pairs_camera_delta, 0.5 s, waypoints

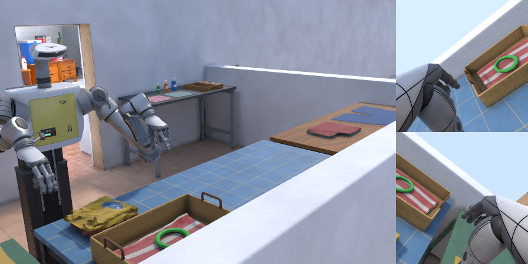R -536 189 1362, 15 98 16, 69 1 -72, 104, tips 9 -10 133, 25 112 135, 7 112 136, -12 113 132. L -167 71 1726, 16 98 16, -69 0 72, 73, tips 9 10 133, 16 -112 134, 7 -47 80, -11 -43 72. Base. Camera 810, -3 -96 -28

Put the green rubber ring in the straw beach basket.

done
